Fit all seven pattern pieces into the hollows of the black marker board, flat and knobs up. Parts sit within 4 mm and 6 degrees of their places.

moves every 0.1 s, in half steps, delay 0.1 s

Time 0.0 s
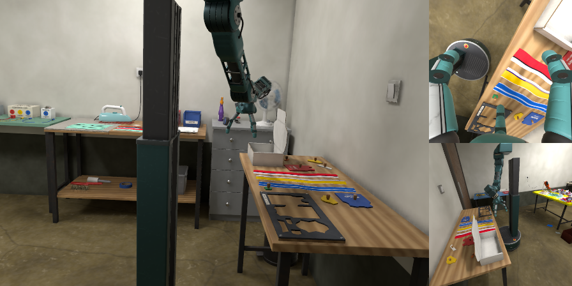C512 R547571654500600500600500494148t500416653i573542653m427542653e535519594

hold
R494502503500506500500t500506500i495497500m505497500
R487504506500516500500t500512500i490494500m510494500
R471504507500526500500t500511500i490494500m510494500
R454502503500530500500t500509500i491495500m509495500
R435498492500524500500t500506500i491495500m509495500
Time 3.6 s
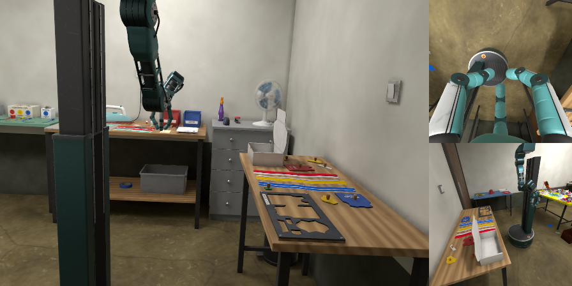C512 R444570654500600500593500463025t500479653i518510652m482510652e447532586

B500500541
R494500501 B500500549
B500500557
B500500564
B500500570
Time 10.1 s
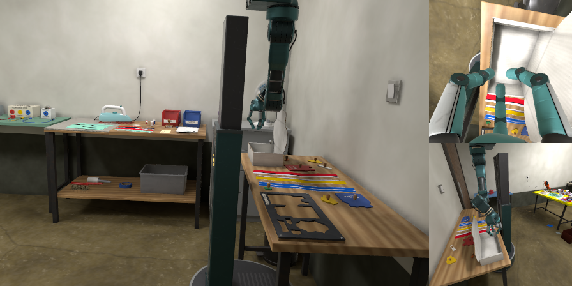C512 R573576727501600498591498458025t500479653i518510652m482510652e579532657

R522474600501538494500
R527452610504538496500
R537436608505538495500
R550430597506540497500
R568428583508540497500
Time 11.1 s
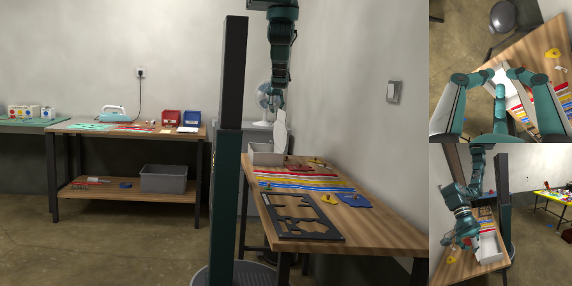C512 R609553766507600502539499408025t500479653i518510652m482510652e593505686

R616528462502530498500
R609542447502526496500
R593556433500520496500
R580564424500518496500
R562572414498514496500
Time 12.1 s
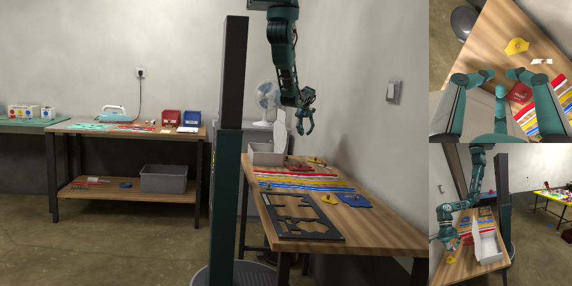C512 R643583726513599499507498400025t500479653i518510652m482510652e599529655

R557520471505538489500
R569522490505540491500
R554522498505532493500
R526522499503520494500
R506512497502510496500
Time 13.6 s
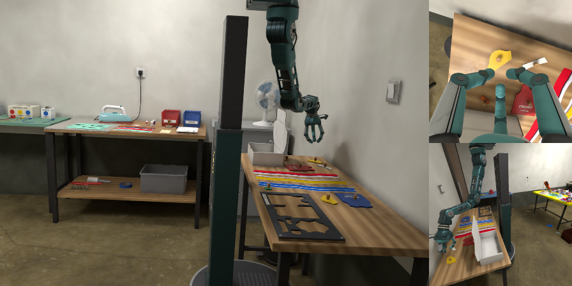C512 R656589722521598499477503403025t500479653i518510652m482510652e600530653

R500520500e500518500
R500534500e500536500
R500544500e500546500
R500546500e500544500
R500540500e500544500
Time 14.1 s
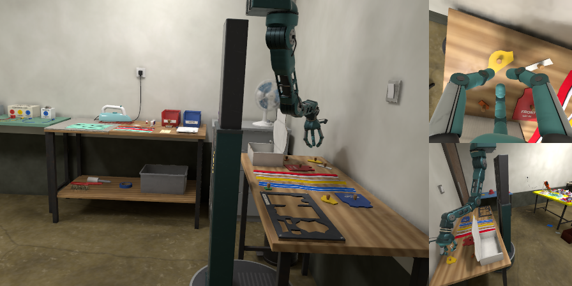C512 R656598722521598498477503403025t500479653i518510652m482510652e600538653

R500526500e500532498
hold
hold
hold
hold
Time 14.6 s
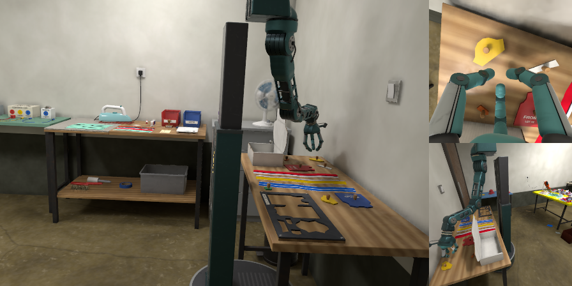C512 R656602722521598499477504403025t500479653i518510652m482510652e600542653

R500498500
R500490496502506500500
R499478492502514498500
R498454486502516498500
R496432482502516498500
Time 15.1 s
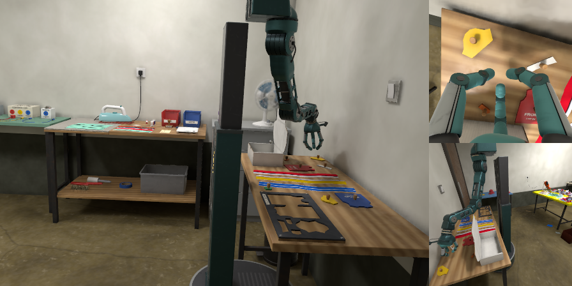C512 R656596721521598498470505405025t500479653i518510652m482510652e598543652

R487424473500514496500
R478428466500512496500
R477454456499510494500
R483484458501508492500
R511524487497494492500
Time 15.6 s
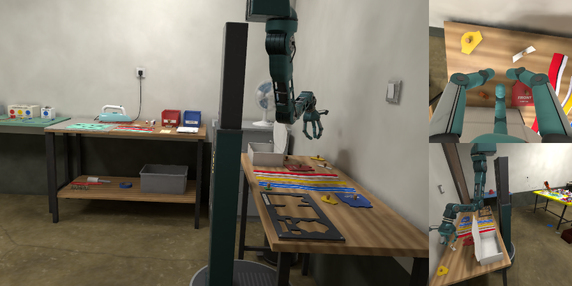C512 R651582711526596497460508409025t500479653i518510652m482510652e593547645

R537548524495480495500
R544556547494474497500
R535550556493476495500
R523540558493478495500
R514532555495480495500
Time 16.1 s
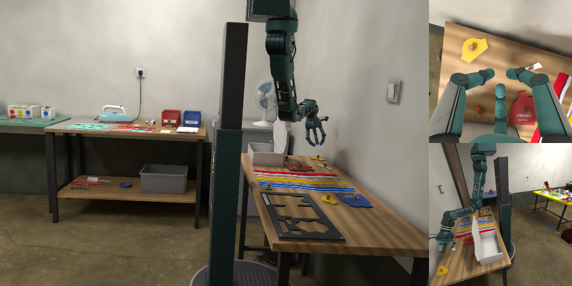C512 R660595722531595497479503402025t500479653i518510652m482510652e599542653

R510524549498482496500
R507520543498484498500
R506514538498488498500
R505512530498490498500
R503508522498492498500
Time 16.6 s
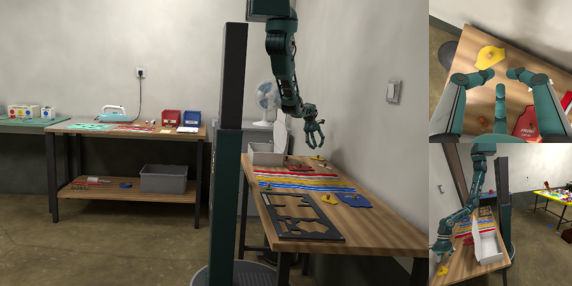C512 R662600733534594498492500400025t500479653i518510652m482510652e604535663

R500504514
hold
hold
hold
R502500500
hold
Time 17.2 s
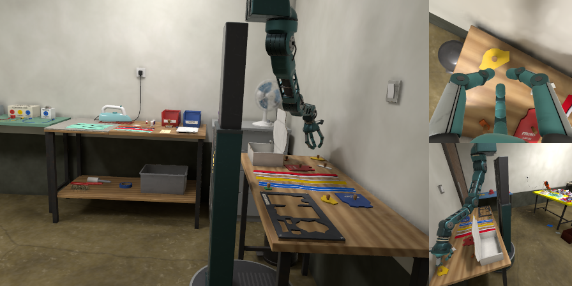C512 R662600735534594498494500400025t500479653i518510652m482510652e605533665

hold
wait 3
R498498498
hold
hold
hold
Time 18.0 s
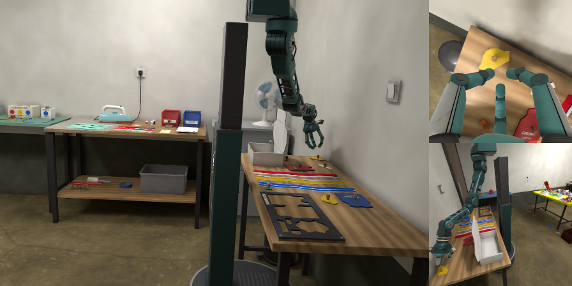C512 R662600734534594498493500400025t500479653i518510652m482510652e605533664

R500506500
R500518500e500516500
R500530500e500534500
R500536500e500542498
R502528500e500532500
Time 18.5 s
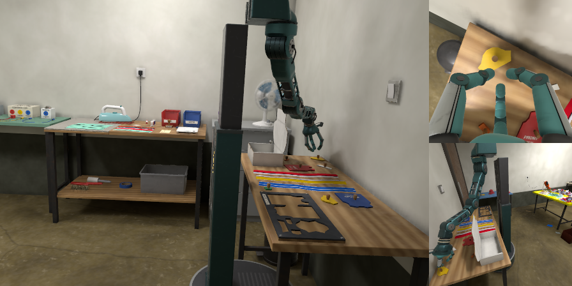C512 R662606735534594498493500400025t500479653i518510652m482510652e605539664

R502514500e500516500
hold
hold
hold
hold
R511510509510490503500
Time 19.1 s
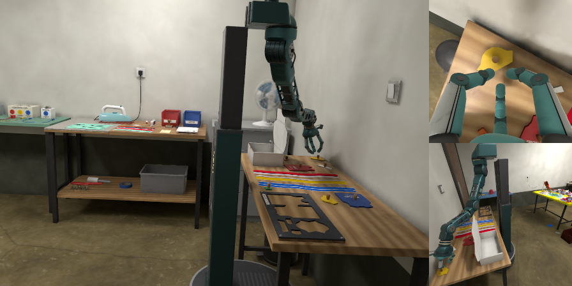C512 R662607734534594498493500400025t500479653i518510652m482510652e605541664

R524518515521482506500
R528524513523482505500
R523524509516488502500
R515528506508494501500
R511526507t500504500i498499500m502499500
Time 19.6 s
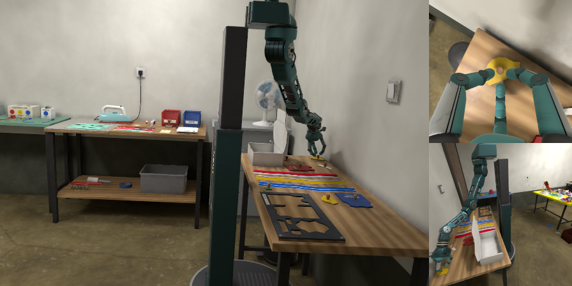C512 R667613738531594515505514401025t500479653i518510652m482510652e612537665

R506520503t500506500i496498500m504498500
R504512502
Rt500506500i496498500m503498501
Rt500506500i496498500m502499501
Rt500501499i496497500m502499501
